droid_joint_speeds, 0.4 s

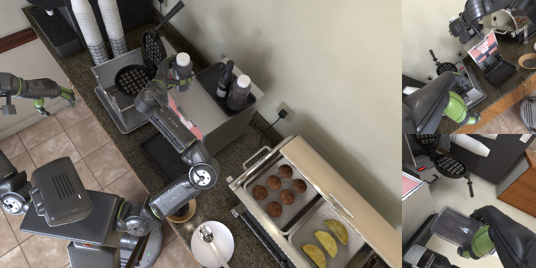R joints 143 42 -102 96 59 -77 -13, 554 -281 546, 58 -77 -26, 80 60 1, 56, tips 15 6 124, 21 78 125, 4 77 125, -12 77 122, -28 86 110. L joints 135 36 -65 88 -59 100 -155, 323 104 523, -2 -2 -100, -67 74 0, 66, tips 15 -6 124, 24 -87 125, 6 -88 125, -10 -40 66, -22 -39 59. Torso joints 465. Camera -59 -375 1285, 45 -1 -90, 15 -98 9

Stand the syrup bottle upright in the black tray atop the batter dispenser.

[-0.22, -0.49, -0.29, -0.96, -0.29, -0.27, 0.14, 0.57, 0.000, 0.000, 0.000, 0.002, 0.001, 0.002, 0.000, 0.000, 0.000, 0.000, 0.000, 0.000, 0.000, 0.000, 0.000, 0.00, 0.00, 0.00, 0.00, 0.00, 0.00, 0.00, 0.31, 0.000, 0.000, 0.000, 0.000, 0.000, 0.000, 0.000, 0.000, 0.000, 0.000, 0.000, 0.000, 0.000, 0.000, 0.000, -0.001]
